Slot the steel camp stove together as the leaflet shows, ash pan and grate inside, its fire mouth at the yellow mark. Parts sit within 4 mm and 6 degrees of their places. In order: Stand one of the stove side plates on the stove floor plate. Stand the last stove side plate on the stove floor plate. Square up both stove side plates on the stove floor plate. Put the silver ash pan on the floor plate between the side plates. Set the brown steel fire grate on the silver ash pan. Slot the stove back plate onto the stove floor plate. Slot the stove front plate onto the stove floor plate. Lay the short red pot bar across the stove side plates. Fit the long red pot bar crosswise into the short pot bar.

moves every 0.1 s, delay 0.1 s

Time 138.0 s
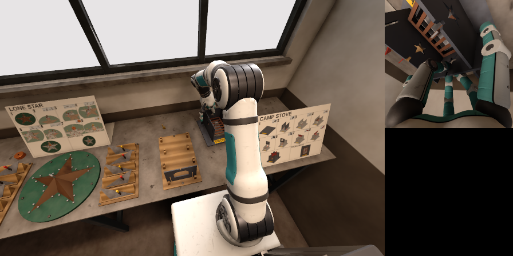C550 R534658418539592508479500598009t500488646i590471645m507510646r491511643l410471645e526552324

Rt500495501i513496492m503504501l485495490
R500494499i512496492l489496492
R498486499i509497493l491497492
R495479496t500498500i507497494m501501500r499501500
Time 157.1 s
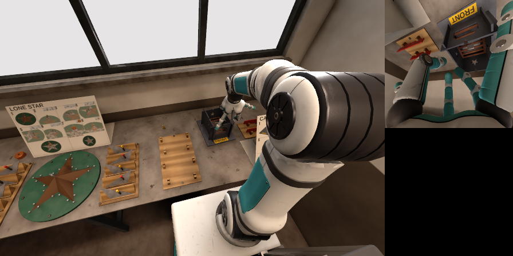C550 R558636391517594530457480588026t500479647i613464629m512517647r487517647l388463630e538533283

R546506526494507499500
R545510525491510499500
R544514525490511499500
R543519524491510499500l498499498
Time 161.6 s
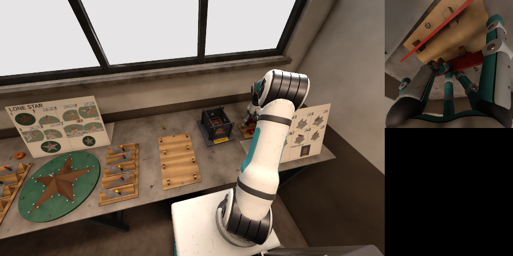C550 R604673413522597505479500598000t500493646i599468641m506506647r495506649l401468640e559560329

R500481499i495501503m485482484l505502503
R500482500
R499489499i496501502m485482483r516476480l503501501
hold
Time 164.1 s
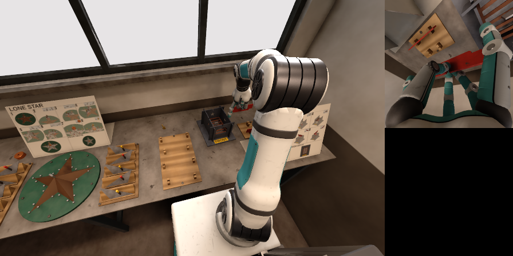C550 R567640407526595515476491597000t500493646i589471645m506506647r495506649l411471645e540540304

R450493489503499499500
R451497489
R453500489502499500500
R463504491t500522484m483482482r515475479
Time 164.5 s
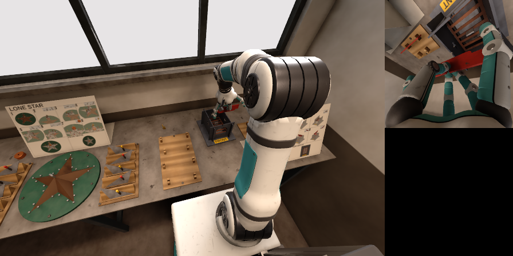C550 R545639403527594519475488596000t500493646i589471645m506506647r495506649l411471645e534537298

R475508493
R488511497
R497511499
R501506499
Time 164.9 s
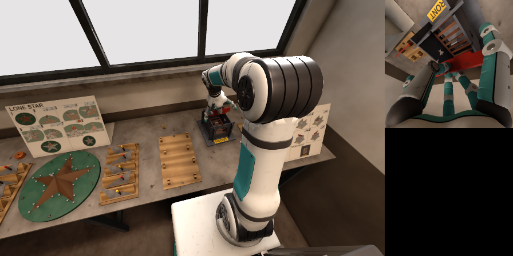C550 R538644402527594519475488596000t500493646i589471645m506506647r495506649l411471645e533537300

hold
R501499499
hold
R501499499501500500500
hold
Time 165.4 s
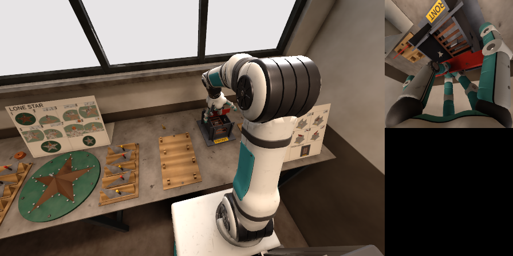C550 R538644401527594519475488596000t500493646i589471645m506506647r495506649l411471645e533537300

R501499500500499500500
R502501501499497500500
R502504500499497501500
R501505499t500521485m483481481r515475479
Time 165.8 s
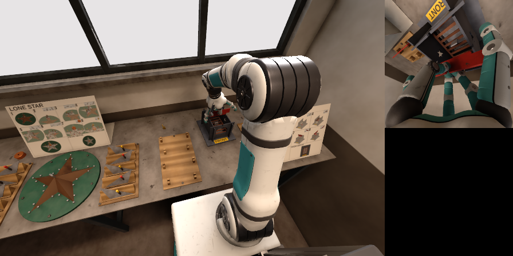C550 R539645402526594520472488595000t500493646i589471645m506506647r495506649l411471645e533538300

R501506499
R500507499
R500508499
R501507499
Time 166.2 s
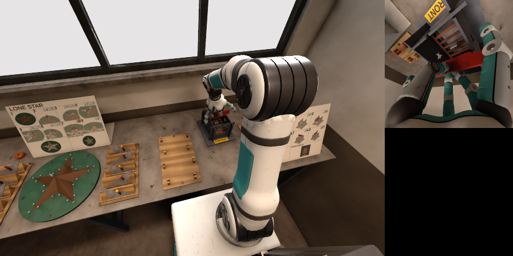C550 R538649402525595520472488595000t500493646i589471645m505506647r495505649l411471645e533538302

R501506499
R501506499
R501506499m487482484r515475480
hold
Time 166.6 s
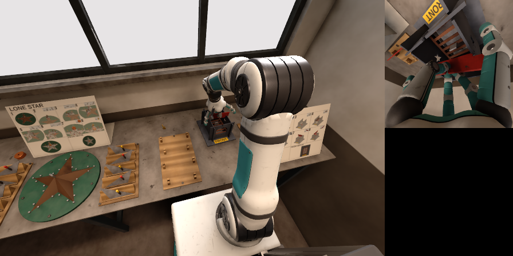C550 R538651402525595520472488595000t500493646i589471645m504506646r494505649l411471645e532539303

hold
R501502499500500500500
R501499499501500500500
R501498499501499500500
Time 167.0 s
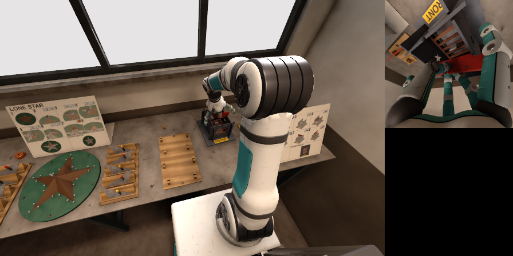C550 R539650402526595520472487595000t500492646i589471645m505506646r494505649l411471645e533539302

R501498498500498500500
R501498498500498500500
R501499498500498500500
R501500498m486482484r516476480
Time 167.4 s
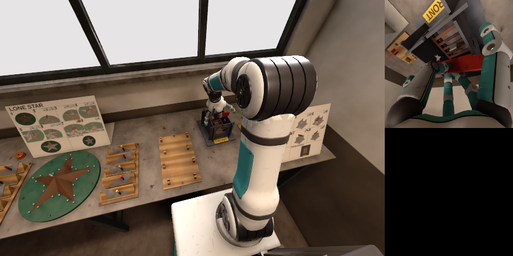C550 R539650402525594521469487594000t500492646i589471645m505506646r494505649l411471645e533538301

R501501499500499500500
R501502499
R500502499
R500502499
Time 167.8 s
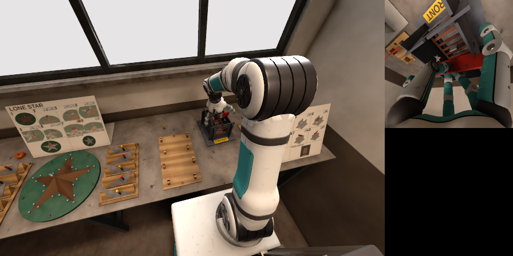C550 R539651401525595521468487594000t500492646i589471645m505506646r494505649l411471645e533538302

R500502499
Rm485482483
hold
hold
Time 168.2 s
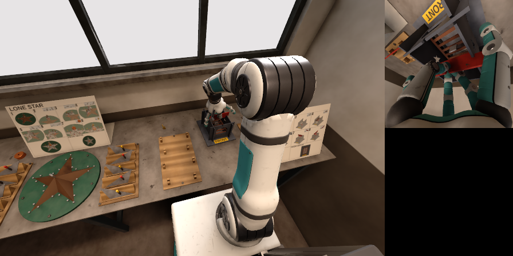C550 R538652402525594522468487594000t500492646i589471645m505506646r494505649l411471645e533538302

Rt500511493m492490492r509487491
Rt500500501m500499500r500499500
Rt500499500m500501500r499501499
R501501499
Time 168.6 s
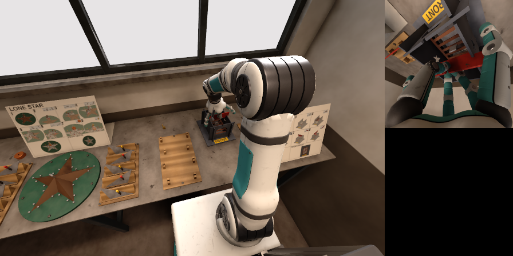C550 R538652402525594522468487594002t500491647i589471645m506507647r493506650l411471645e533538302

Rt500500499m500500499r500501498
Rt500499499i502499499m501501499r500501498l498500499
Rt500495499i503499499m503503499r498504498l497499499
Rt500491500i513496493m504506500r496507499l488496493
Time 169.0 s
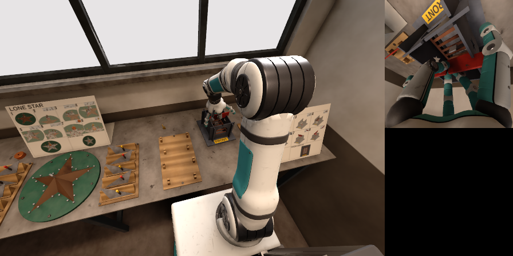C550 R538652401525594521468487594005t500490647i589471645m506508647r492508648l410471645e533539302

Rt500491500i516495491m504506500r496507499l487495492
Rt500495501i515495490r498505500l487496492
Rt500499500i512496491m502503500l488496491
Ri508497493l491497492
